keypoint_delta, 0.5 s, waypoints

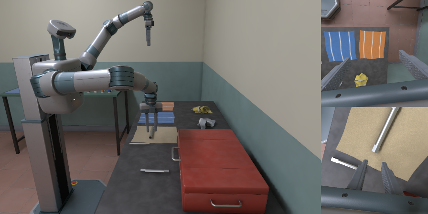R -59 550 1227, 0 100 0, 97 0 23, 37. L -98 57 1825, -2 98 21, -10 -21 97, 128. Base. Camera 625, 0 31 95, 100 1 0

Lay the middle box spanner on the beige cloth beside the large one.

R506496349512500469486501532 L500500501500500499500501499 B500500500
